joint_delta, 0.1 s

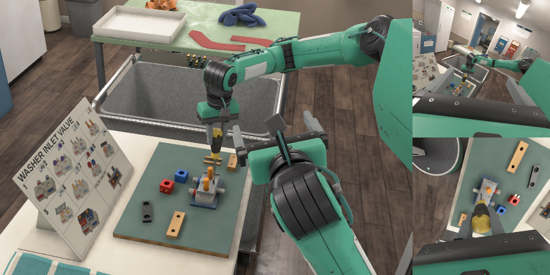R joints 30 58 -34 117 65 -102 125, 482 -355 235, 0 0 -100, 99 12 0, 31. L joints 44 22 -6 109 -66 86 -19, 518 124 596, -14 -99 -7, -97 12 21, 110. Torso joints 860. Base. Camera 786 742 1028, -20 -80 -57, -98 22 4

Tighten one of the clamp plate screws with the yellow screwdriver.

R504501502504504494503491 L500500500501500500501500 B500500500
